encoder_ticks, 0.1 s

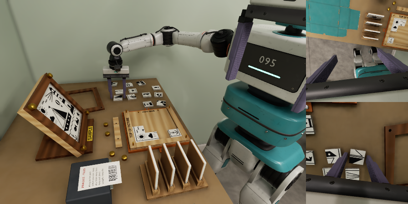R joints 55 80 -62 81 86 -83 -67, 409 -566 881, 0 0 -100, 92 -40 0, 59. L joints 144 27 -104 95 138 -98 65, 358 105 1237, 0 0 -100, 0 -100 0, 128. Torso joints 386. Base. Camera 708 259 1391, -46 -71 -53, -85 52 5
2677,2962,1341,2970,3022,1104,1287,59,3685,2360,859,3131,3616,929,2790,128,386,0,0,2048

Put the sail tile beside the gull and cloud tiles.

2672,2960,1339,2968,3019,1113,1287,59,3684,2360,859,3130,3616,929,2790,128,386,0,0,2048
